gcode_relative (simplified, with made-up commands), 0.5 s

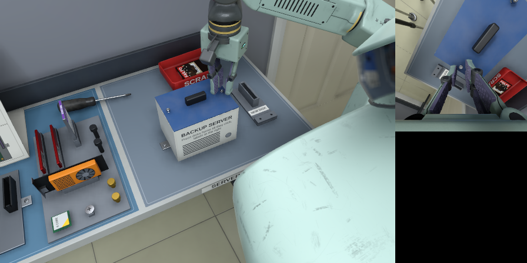R 579 -13 133, 0 0 -100, 81 59 0, 18. Camera 104 249 611, 60 -24 -77, -42 -91 -4

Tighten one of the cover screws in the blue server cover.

G91 G1 X1.9 Y6.5 Z0.5 A0.1 B0.1 C64.3 S18.1
